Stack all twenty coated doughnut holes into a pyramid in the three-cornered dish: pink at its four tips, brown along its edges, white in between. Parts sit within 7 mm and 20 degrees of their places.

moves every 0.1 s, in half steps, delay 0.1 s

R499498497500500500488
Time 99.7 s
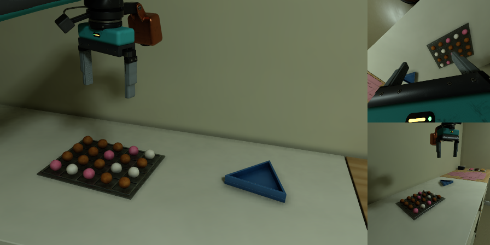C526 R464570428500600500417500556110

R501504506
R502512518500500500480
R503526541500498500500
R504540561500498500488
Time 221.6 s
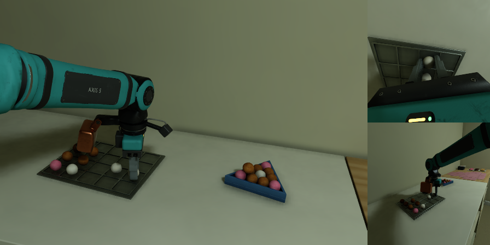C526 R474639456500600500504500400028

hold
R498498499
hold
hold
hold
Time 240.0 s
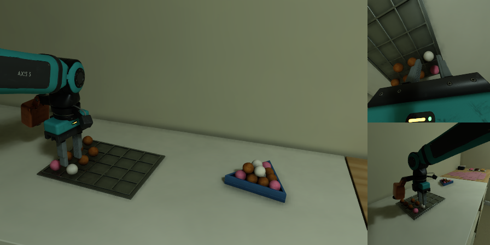C526 R432631456500600500453500412039

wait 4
R502498497
hold
hold
R502518497
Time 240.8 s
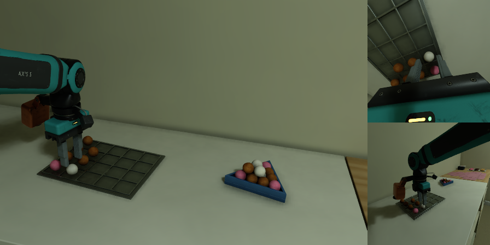C526 R433631456500600500453500412039

R501536496
R501548496
R501544496
R501526498
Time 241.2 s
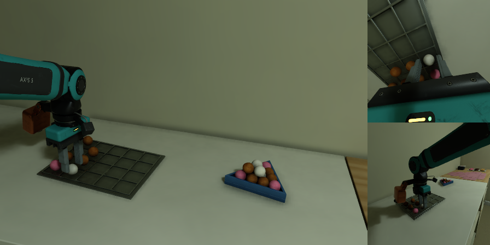C526 R433637456500600500453500412039

R501512498
hold
R499498497502500501497
R499498497502500501496
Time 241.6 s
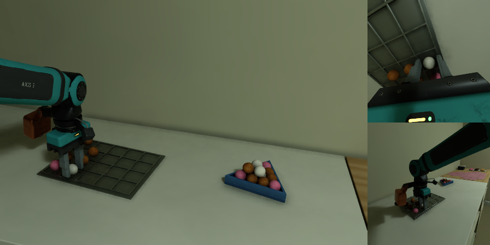C526 R433639456500600500453500412036

hold
R499498497500500500497
hold
R501496498500500500497
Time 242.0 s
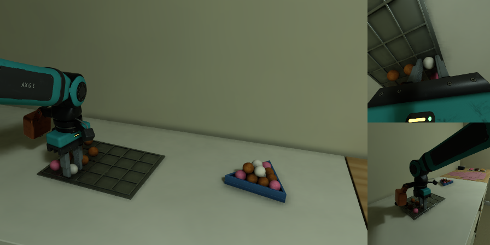C526 R433639456500600500453500412032

hold
hold
hold
R499498497500500500497
R499498497500500500496
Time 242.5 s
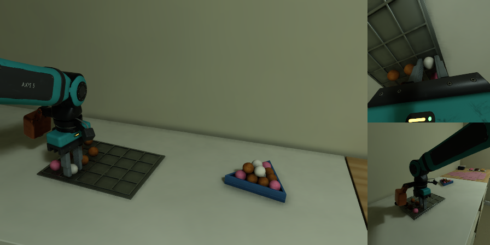C526 R433639456500600500453500412028

hold
hold
R502476497
R507454497
R526430498500498500500
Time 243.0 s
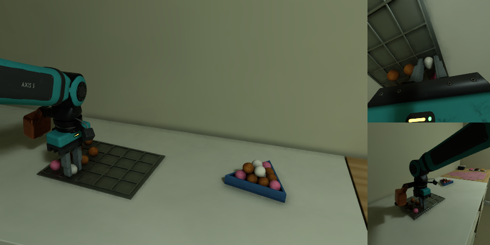C526 R433638456500600500453500412026

R548420497500494500500
R582422497500490500500
R609432497500488500500
R627448495500486500500
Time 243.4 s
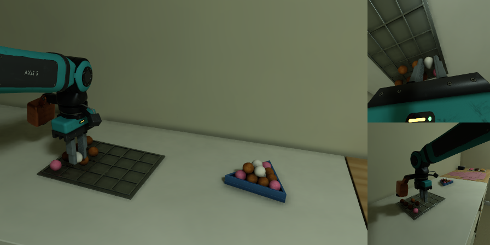C526 R440627456500600500456500410026

R639462495500484500500
R643472493500484500500
R645482493500484500500
R645488493500484500500
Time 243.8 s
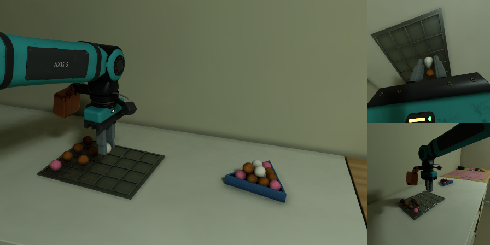C526 R461621456499600500464500407026

R646492495501484498500
R646494495499484497500
R646496495499484497500
R646496495499484497500
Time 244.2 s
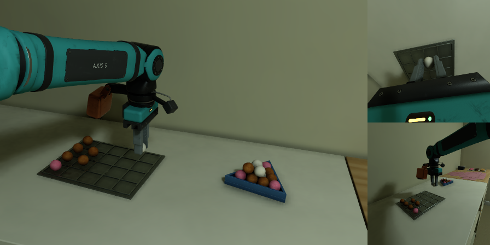C526 R484620455499600500472500404026

R646498495501484498500
R644498494500484500500
R644498494500484500500
R644498494498484499500
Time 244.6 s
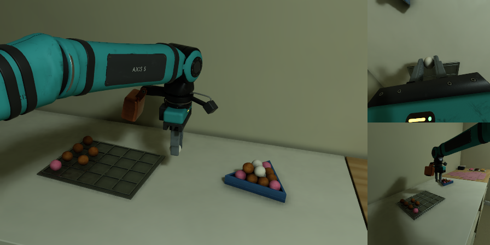C526 R507620455499600500481500402026

R644498494499484497500
R644498494499484497500
R644498494501484498500
R643498496500484500500
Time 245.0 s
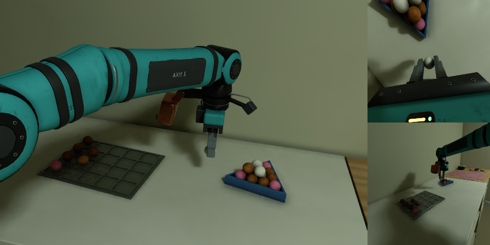C526 R529620455500600500489500401026

R643500496500484500500
R633500496501484498500
R619504496501484498500
R594506496499486497500
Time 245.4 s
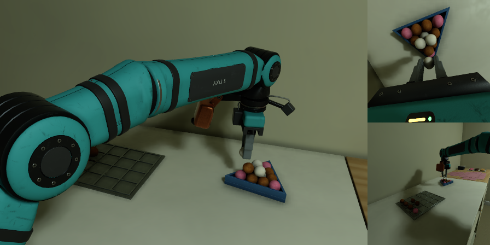C526 R551620455499600500498500400026

R568508496499488497500
R541506497
R518502498
hold
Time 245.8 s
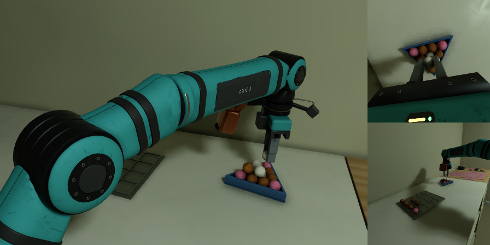C526 R563622454500600500504500400026

R500498500500500500500
R497498501
hold
R497500501
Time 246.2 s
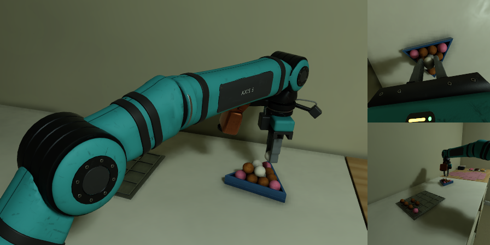C526 R563622454500600500504500400026

R497514501
R498532499
R498542499
R497542498
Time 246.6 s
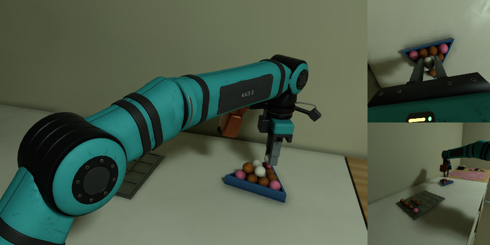C526 R563626455500600500504500400026

R496532499
R496522499500500500513
hold
hold
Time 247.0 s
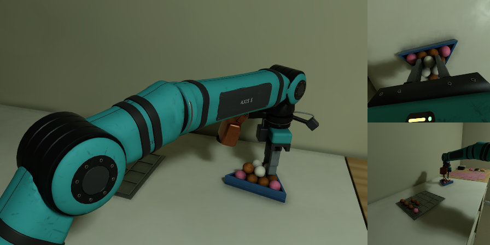C526 R563631454500600500504500400039

hold
R498494499
R496476499
R489456502
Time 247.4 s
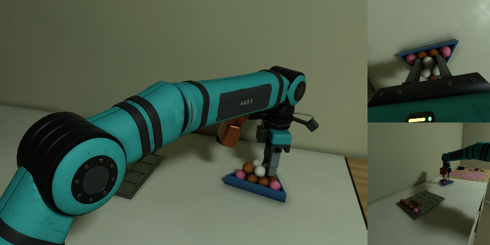C526 R563630454500600500504500400039

R461446507500502500500
R429448515500506500500
R395462523500510500500
R372474529500514500500
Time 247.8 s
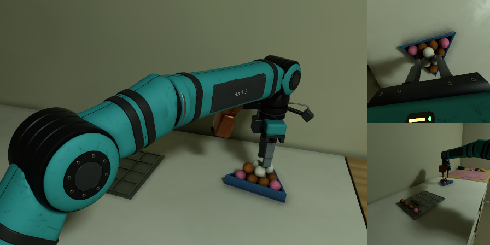C526 R555623456500600500502500400039

R359488530500516500500
R353492531500518500500
R353496531500518500500
R353496531500518500500
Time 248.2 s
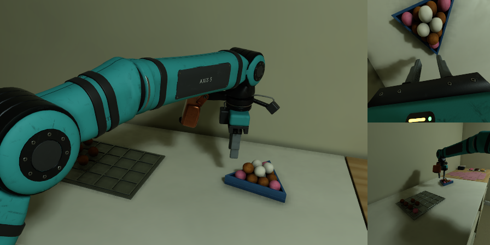C526 R533622461500600500493500400039

R352498532500516500500
R350498531502516501500
R352500530502516501500
R353500531502518501500
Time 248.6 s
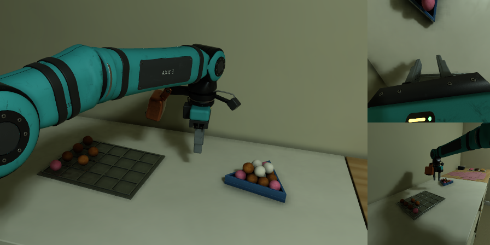C526 R510622466500600500484500401039

R353502531500518500500
R353502531500518500500
R353504531500516500500
R353504531502516501500
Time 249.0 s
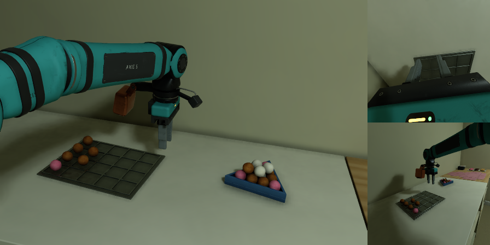C526 R488623471501600500474500403039

R353506531502516501500
R354508529501516503500
R356510530502516501500
R359516530501518503500
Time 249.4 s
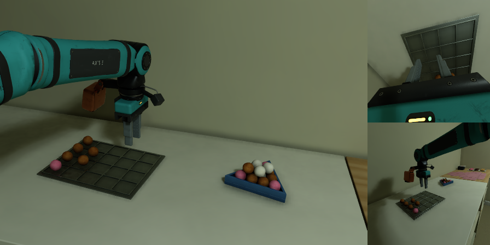C526 R465624475500600500466500406039

R367520528500518500500
R382522524500518500500
R409526516500514500500
R437528510502512501500
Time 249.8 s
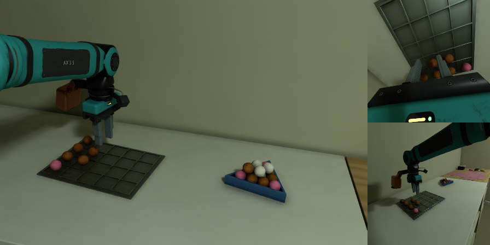C526 R446628480501600500457500410039

R466520504
hold
R496502499
hold
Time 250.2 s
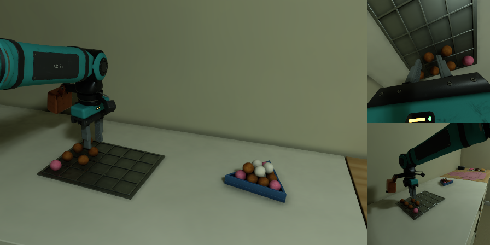C526 R441631480500600500454500411039

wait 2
R499518497
R499536497
R501548498
R501542498
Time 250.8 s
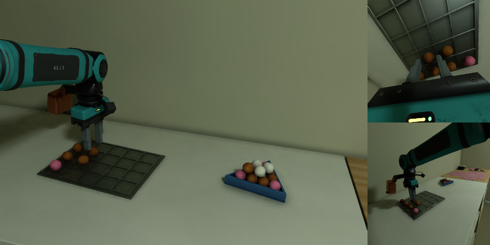C526 R441634480500600500454500411039

R501528498
hold
hold
R499498497500500500497
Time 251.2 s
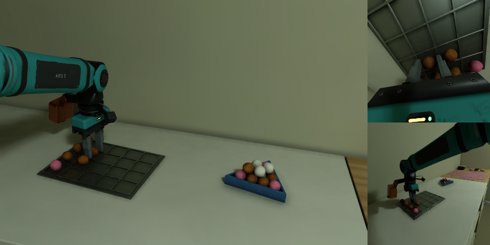C526 R441639481500600500454500411039

hold
R499498497500500500497
hold
R501498498500500500497
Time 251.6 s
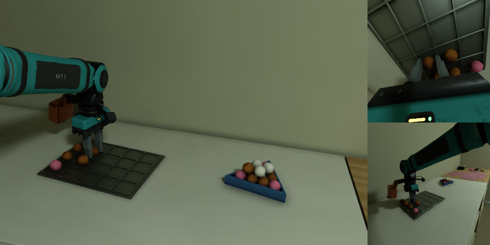C526 R441639480500600500454500411033

hold
R501496498500500500497
hold
hold
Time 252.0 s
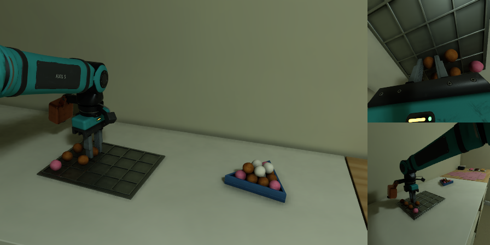C526 R441639481500600500454500411028

hold
R502474497
R508452496
R527428489500504500500
R551418482500508500500
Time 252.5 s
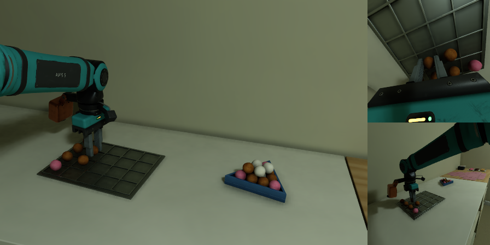C526 R442636480500600500454500411027

R584422473500512500500
R610432466502514501500
R632448459500516500500
R641462456500516500500
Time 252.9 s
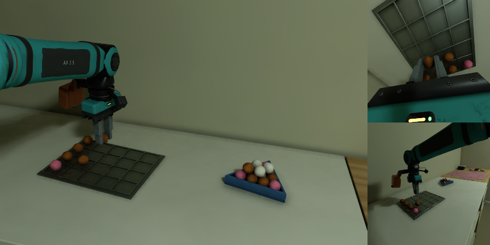C526 R452625478500600500450500414027

R647474455500518500500
R647482455500518500500
R647488455500518500500
R647492455498516499500
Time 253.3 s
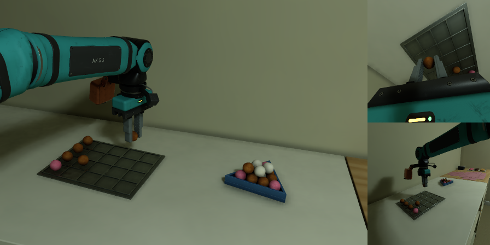C526 R477620471499600500441500419027

R649496456499516497500
R650498454499516497500
R648498453501518498500
R648496453500518500500
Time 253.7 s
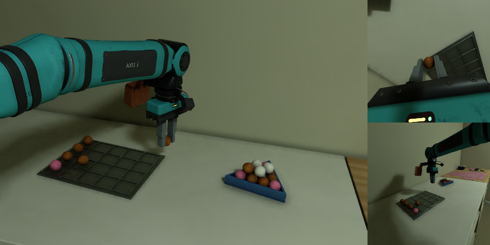C526 R500620464500600500434500425027

R647498455500518500500
R647498455500518500500
R647498455499518497500
R647498455499518497500
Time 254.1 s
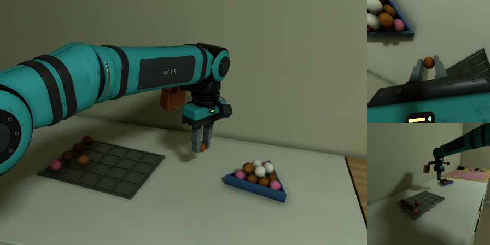C526 R523620458499600500427499432027

R647498455499516497500
R644498455500516500500
R635500459500516500500
R621502461500518500500
